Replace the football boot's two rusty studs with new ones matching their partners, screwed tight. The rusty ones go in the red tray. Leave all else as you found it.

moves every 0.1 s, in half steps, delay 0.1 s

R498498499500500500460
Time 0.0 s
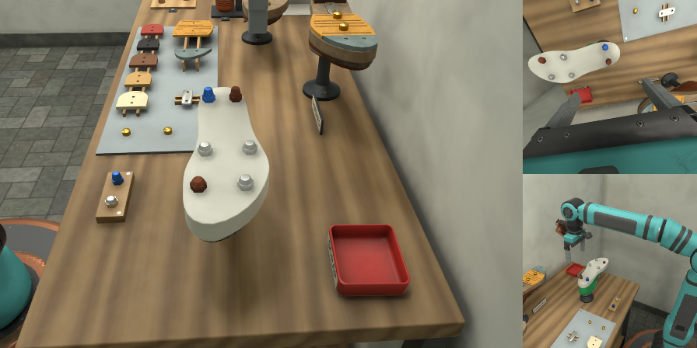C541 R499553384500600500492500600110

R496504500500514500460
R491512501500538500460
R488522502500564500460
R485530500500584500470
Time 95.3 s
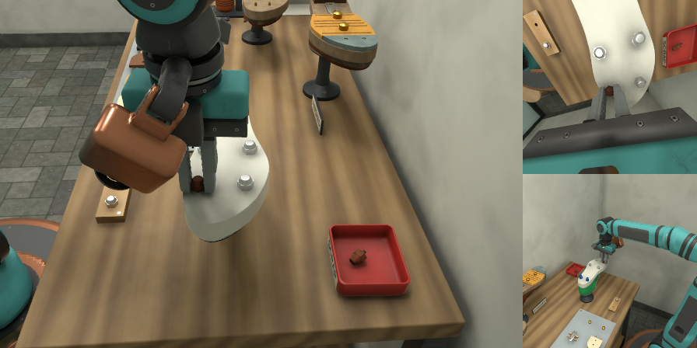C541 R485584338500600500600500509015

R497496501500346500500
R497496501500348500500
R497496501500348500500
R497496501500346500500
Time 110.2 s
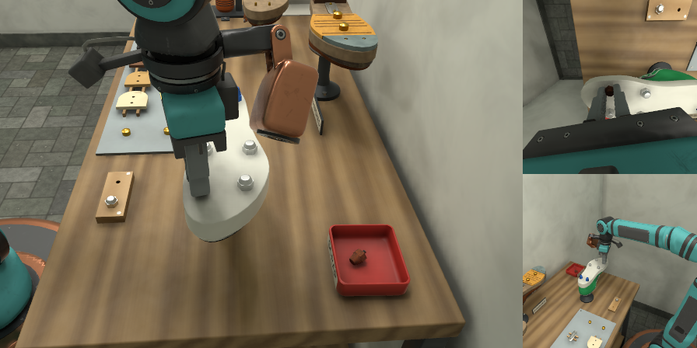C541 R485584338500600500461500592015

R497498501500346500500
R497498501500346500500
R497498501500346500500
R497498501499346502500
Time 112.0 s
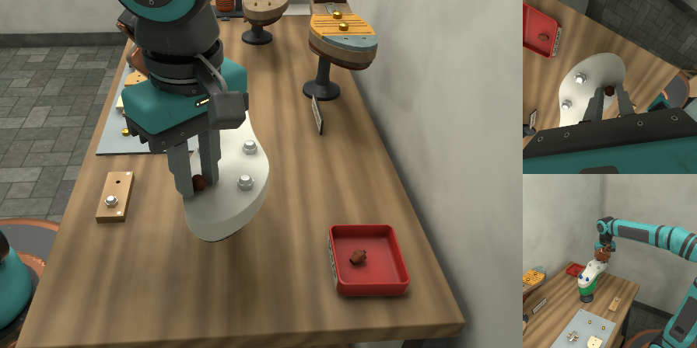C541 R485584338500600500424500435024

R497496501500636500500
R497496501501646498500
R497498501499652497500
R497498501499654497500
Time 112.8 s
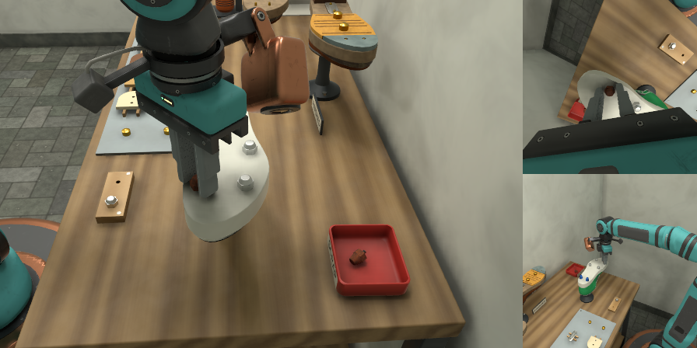C541 R485584338500600500434500575024

R497498501500654500500
R499498502500654500500
R499498502500652500500
R499498502498652499500
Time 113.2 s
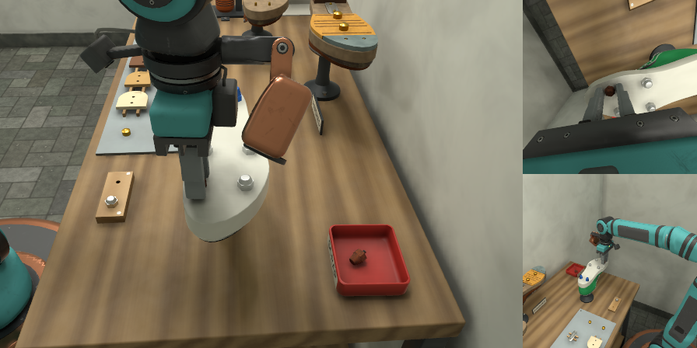C541 R485584338500600500512500599024

R497498501498654499500
R497498501500654500500
R497498501500652500500
R498498499500646500500
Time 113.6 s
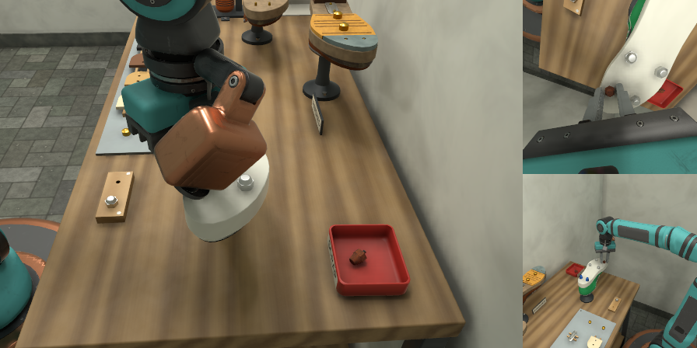C541 R485584338500600500575500566024

R498498499500638500500
R498498499500614500500
R499498502500586500500
R499498502500552500500
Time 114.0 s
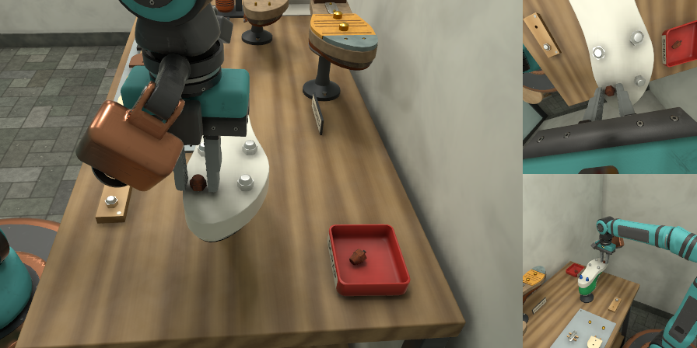C541 R485584338500600500600500496024

hold
hold
R497496501500502500476
hold
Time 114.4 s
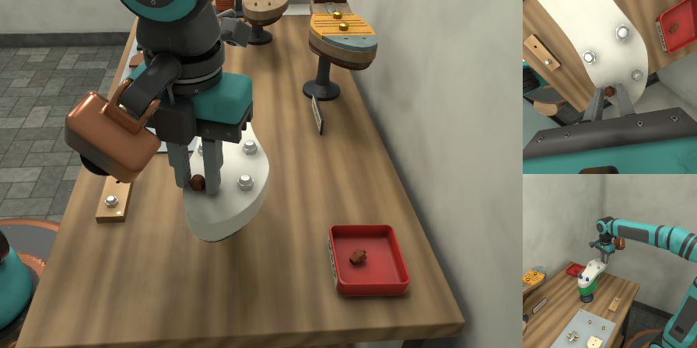C541 R485584338500600500596500474024

hold
hold
hold
hold
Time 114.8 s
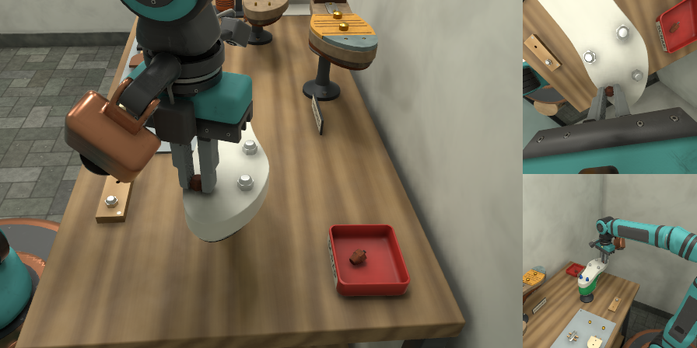C541 R485584338500600500596500474015

R498496499500454500500
R498494499500410500500
R498492499500370500500
R498492499498354499500
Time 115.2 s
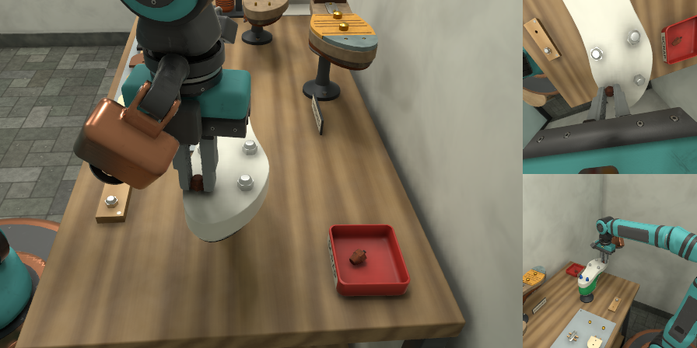C541 R485584338500600500600500500015

R498492499498348499500
R498492499498346499500
R498492499500346500500
R500492500500346500500
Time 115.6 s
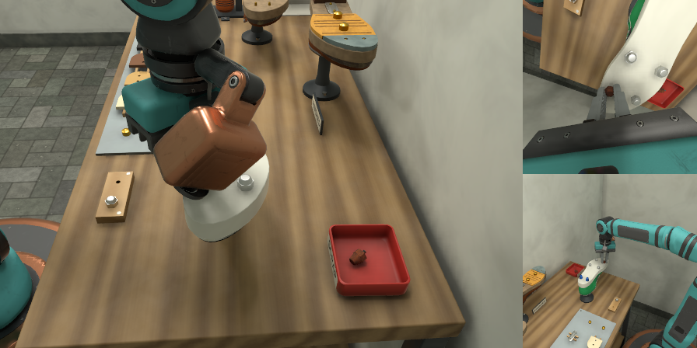C541 R485584338500600500568500573015

R500492500500346500500
R499492502500346500500
R499492502500346500500
R499492502500346500500
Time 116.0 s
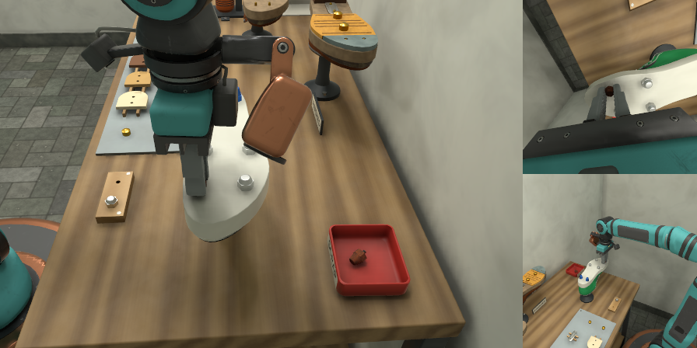C541 R484584338500600500492500600015

R499492502500346500500
R499492502500348500500
R499492502502348501500
R499492502502346501500
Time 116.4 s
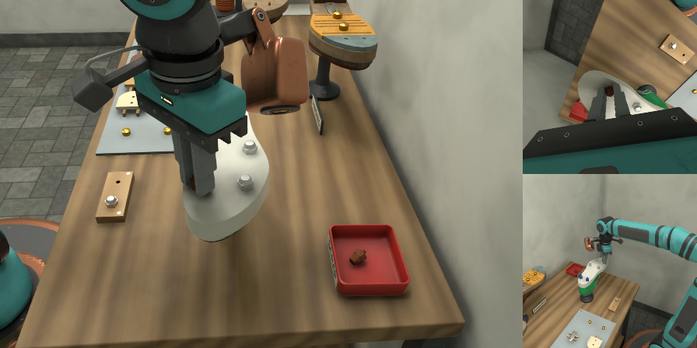C541 R485584338500600499427501569015

R499492502500346500500
R499492502500346500500
R499492502500346500500
R497492501499352502500
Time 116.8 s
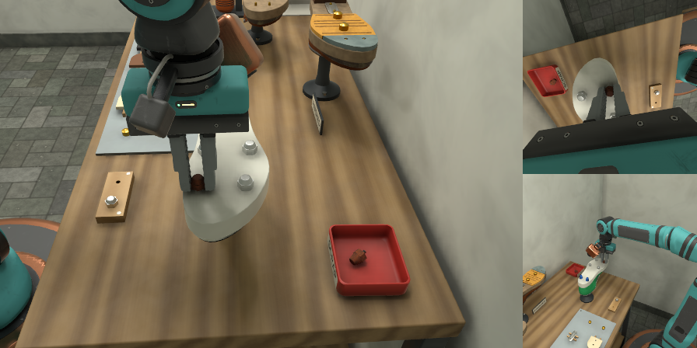C541 R485584338500600500402500482015

R497492501499376502500
R497492501500408500500
R497494501500444500500
hold
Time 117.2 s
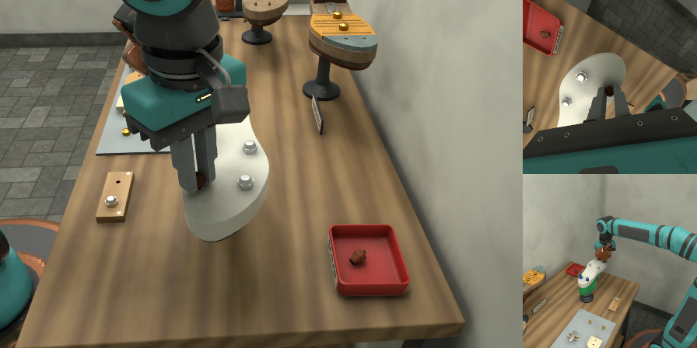C541 R485583338500600500433500426015

hold
hold
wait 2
R499492502
R499484502
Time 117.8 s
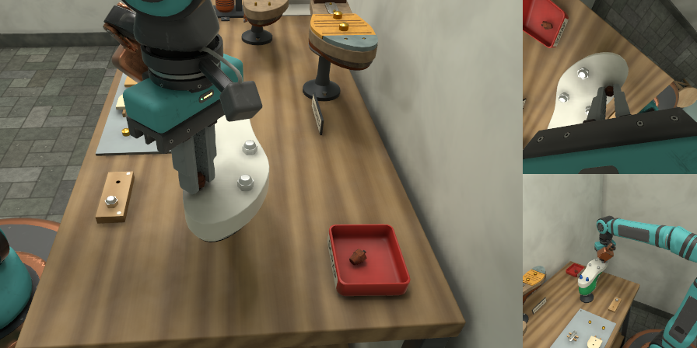C541 R485583338500600500439500421015

R502466501501504498500
R511450500500510496500
R532444501499522493500
R556448500500534489500
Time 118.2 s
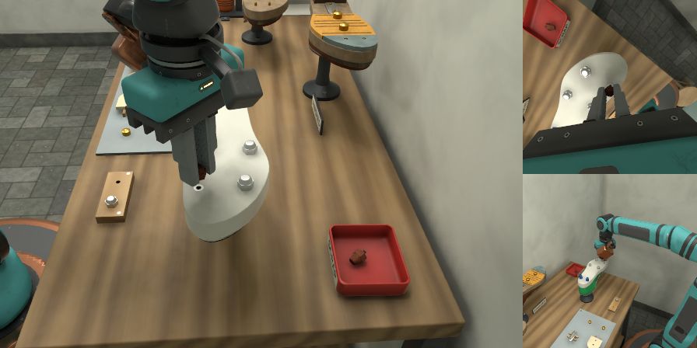C541 R485579338501600500438501422015

R574464499502542486500
R581478498503548484500
R581488499503548482500
R578494500503550482500
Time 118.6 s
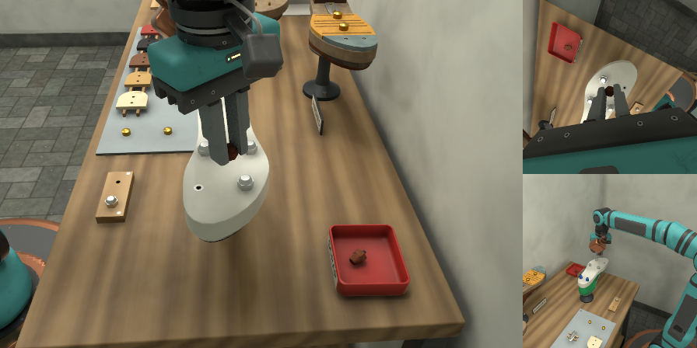C541 R495573338507600500423505436015

R576496500506550481500
R574496499506550481500
R574498499508548482500
R574496501508548482500
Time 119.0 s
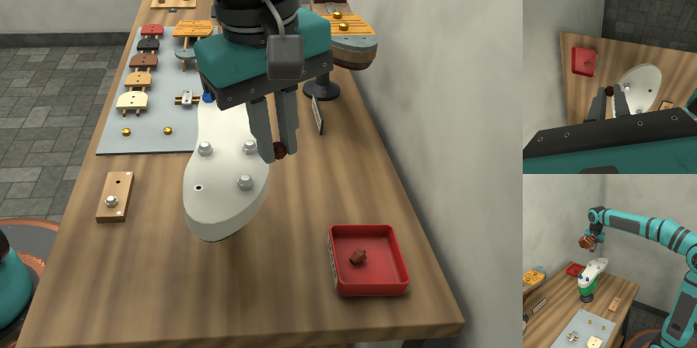C541 R508572337516599499410514459015

R575498502510548481500
R578500500512548481500
R581508499512548481500
R583522498512546481500
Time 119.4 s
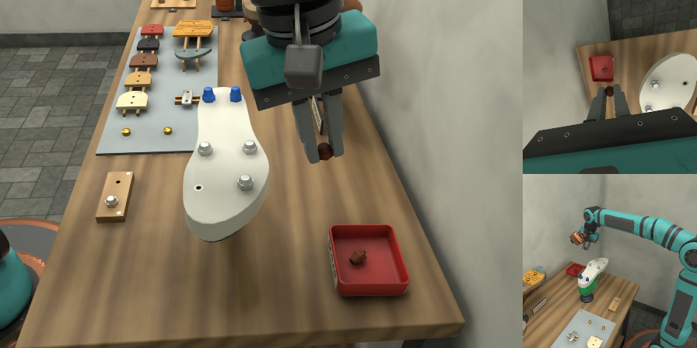C541 R520572337525597498404524485015

R581548499512544481500
R574576499511538483500
R558606501509528489500
R543626501
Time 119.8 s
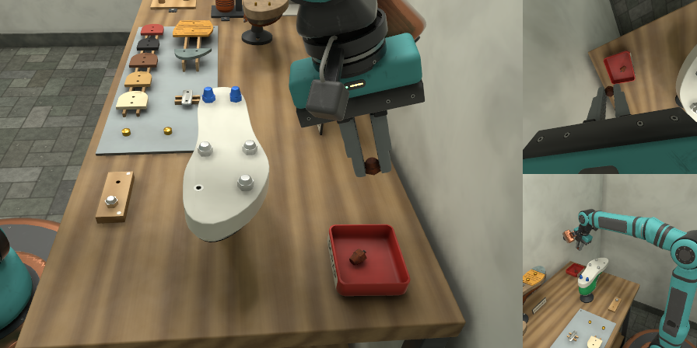C541 R533578337533594498406533511015

R523628501
R510616502
R502590501
R499562502
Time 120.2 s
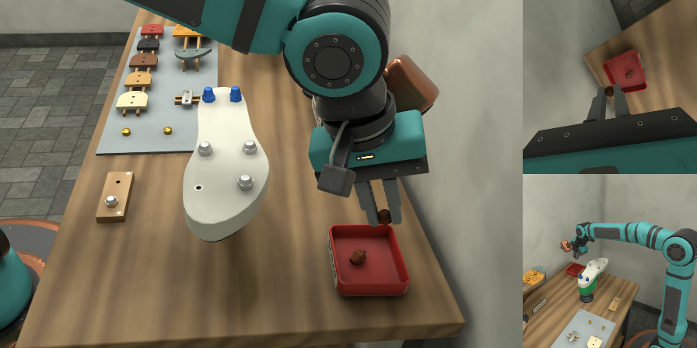C541 R539598337535594498408535518015

R497534501
R497516501
hold
hold
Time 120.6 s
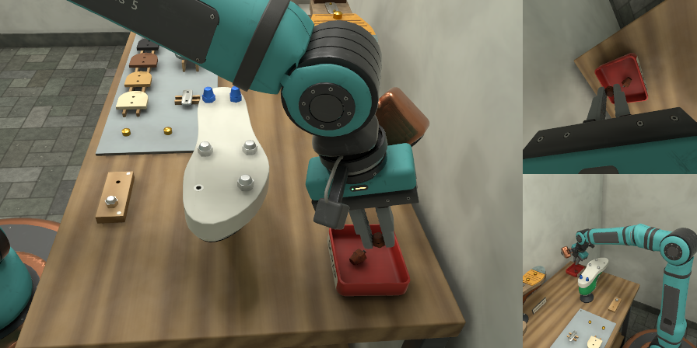C541 R539606337535593498408535518015

hold
hold
R498508499
R497522497
R496540494
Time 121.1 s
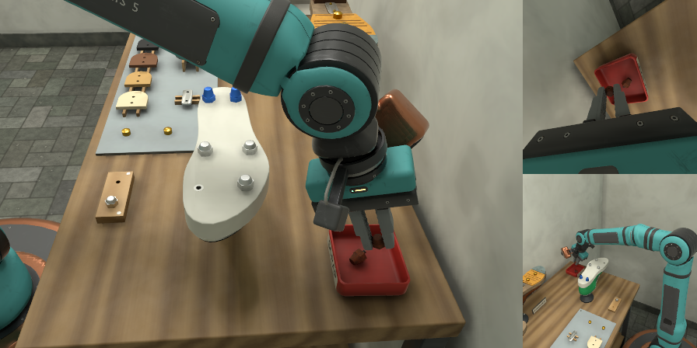C541 R539607337535593498408535518015

R496552494
R497550497
R498542499501500498500
R498528499
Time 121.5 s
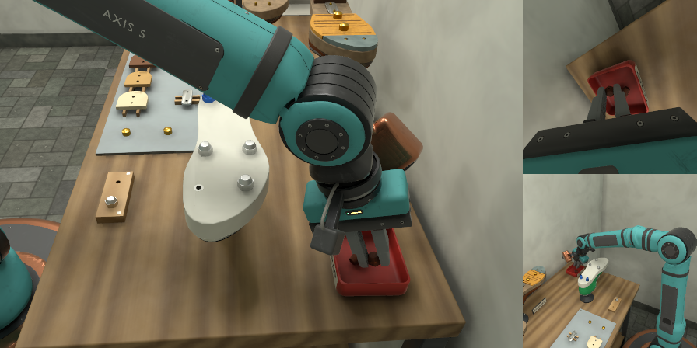C541 R539615336535594498408535518015

R497520501
hold
hold
hold
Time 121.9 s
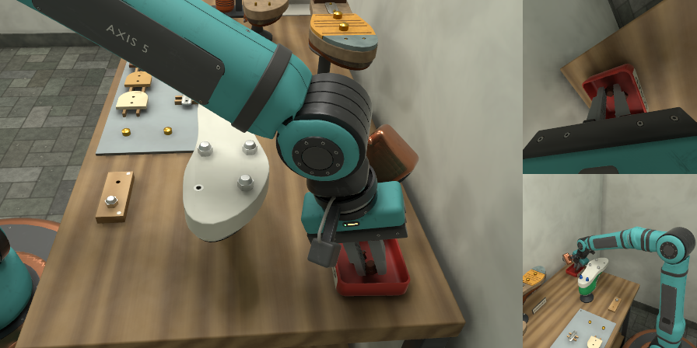C541 R539619336536593498408536518015

hold
R498498499500500500510
R498498499500500500507
hold
hold
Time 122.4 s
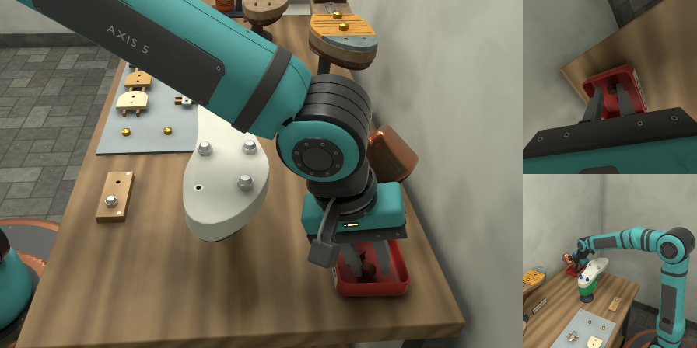C541 R538619336536593498408536518025

R499490502
R499478502
R499454502
R497424501
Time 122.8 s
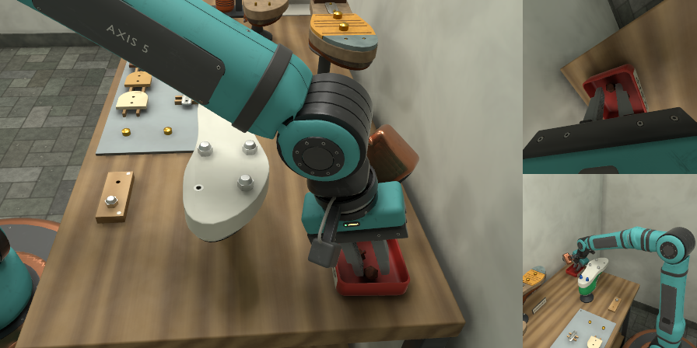C541 R539618336536593498408536518022

R497394501
R497370501
R495354502499500497500
R488348503499500493500
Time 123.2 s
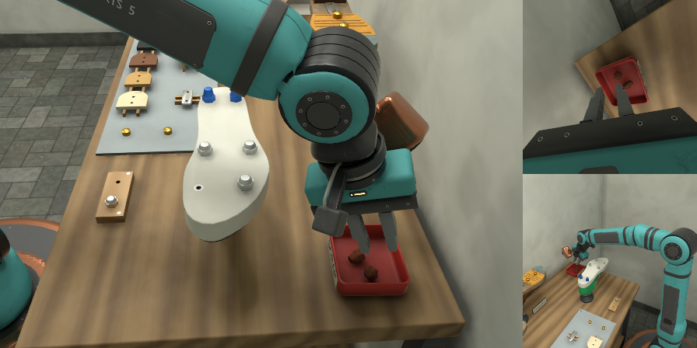C541 R539607336536593498408536518022

R474350511496500483500
R454360515496500474500
R432382523493500466505
R407410530491502459500
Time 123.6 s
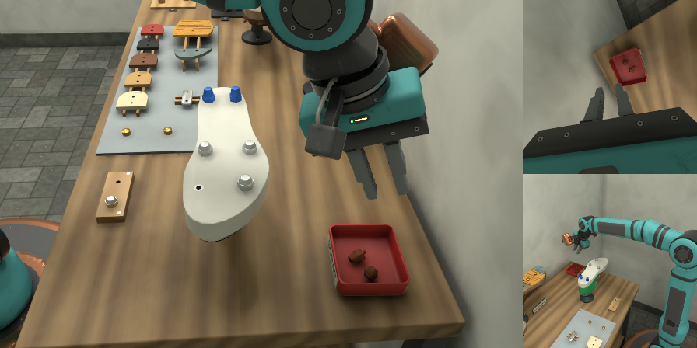C541 R537584337540591497410540518022

R387442537490502457500
R374466542488502456500
R366482545489500460500
R361490545490500467500
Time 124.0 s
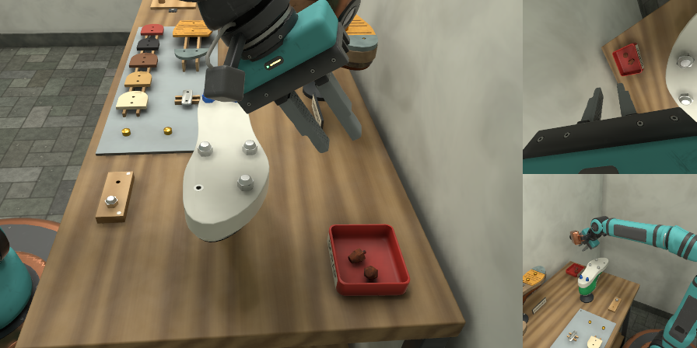C541 R520570342561579492423561516027

R357496546490496483500
R352500546488490502500
R354504547487482521500
R358504542486476533500
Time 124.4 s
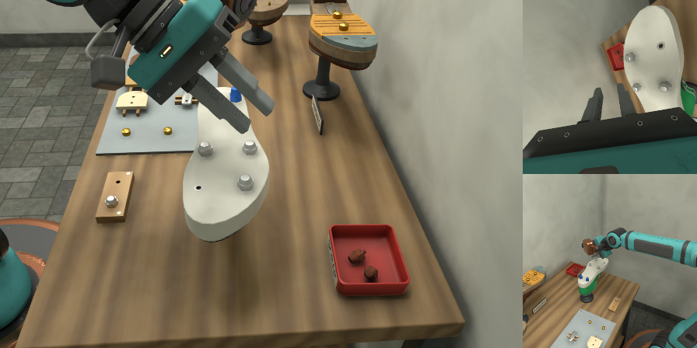C541 R498569349571570489431572511027

R365506541487472540500
R373504537488470543500
R380506536488470543500
R386512534488468543500
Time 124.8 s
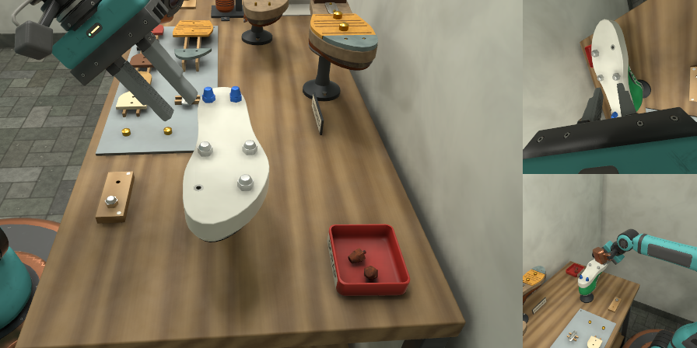C541 R477570356559581492419559495027

R393522533490468544500
R398538531493468543500
R410558527493466543500
R423578522495466543500
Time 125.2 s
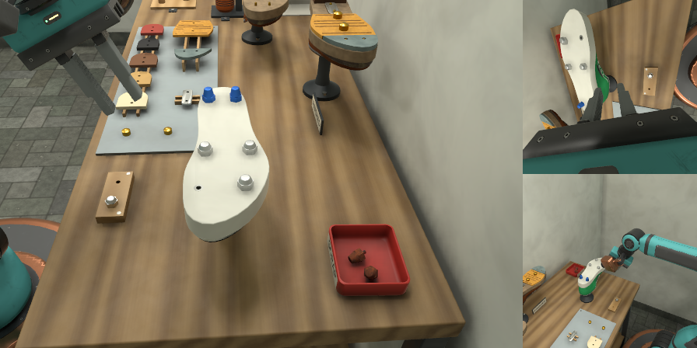C541 R459573361541591495411539477027

R443596517495466542500
R459608511497466542500
R473618506498466540500
R483622504500468537500
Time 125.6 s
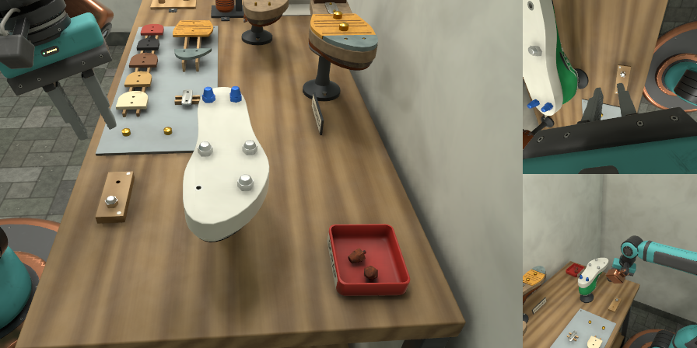C541 R449587364521598498410518460027

R488610502500474530500
R493592501501480522500
R494566499501488513500
R496546500501492507500
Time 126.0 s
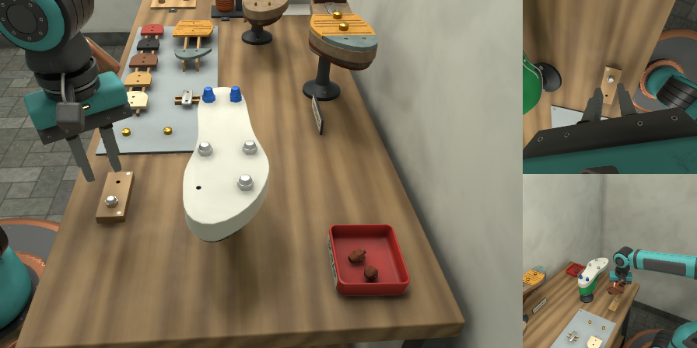C541 R447605364504600499416503446027

R498528499
R498514499
R500504500
hold
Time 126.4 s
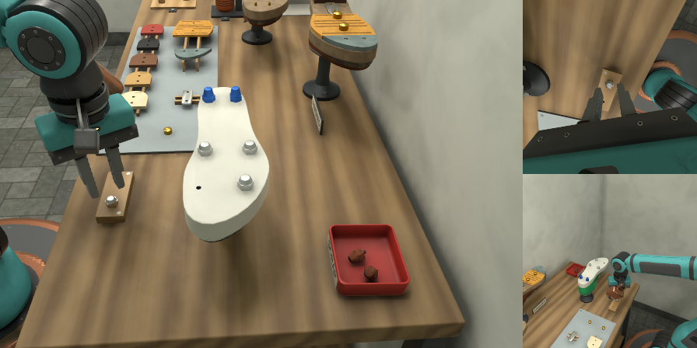C541 R446611364500600500418500443027

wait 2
R498508499
R499516502
R499526502
R499530502
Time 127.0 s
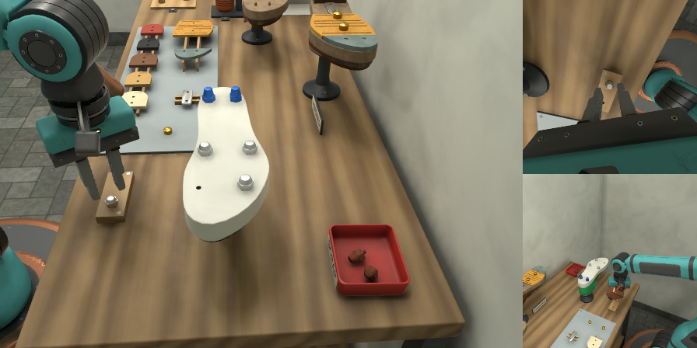C541 R447612364500600500418500443027

R498528499
R498522499
R498516499
R498510499
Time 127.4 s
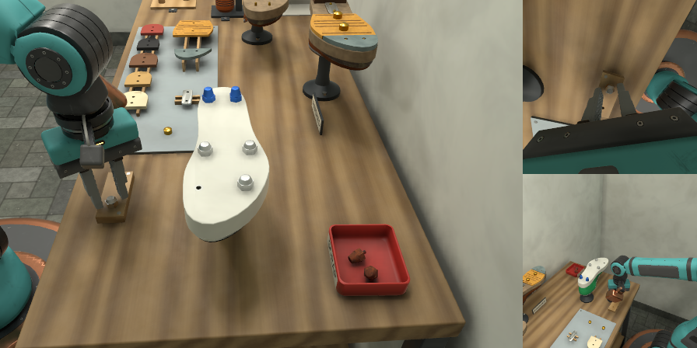C541 R447617364500600500418500443027

R500506500
hold
hold
hold
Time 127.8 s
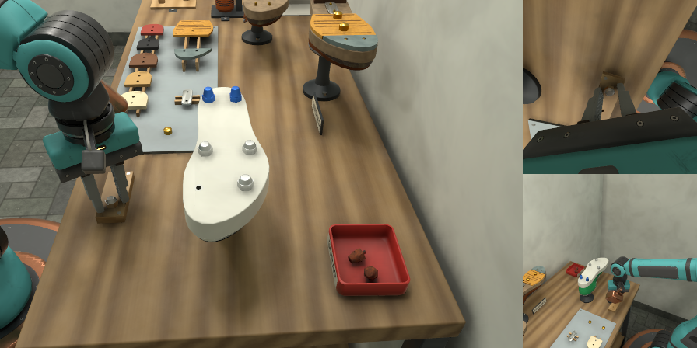C541 R447618364500600500418500443027

R497498501500500500473
hold
hold
hold
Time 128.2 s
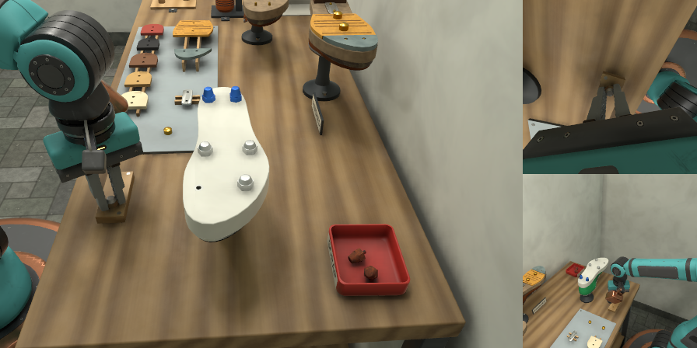C541 R447618364500600500418500443015

R498498499
R498494499
R498486499
R498470499
R498450499
R500422500500498500500
